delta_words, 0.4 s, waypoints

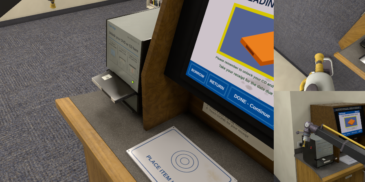R -346 360 1095, -20 94 27, 97 23 -11, 40. Camera 711, 0 59 81, 100 0 0

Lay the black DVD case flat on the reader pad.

R right 7 down 4 near 8 tipaway 1 ccw 1 tipright 2
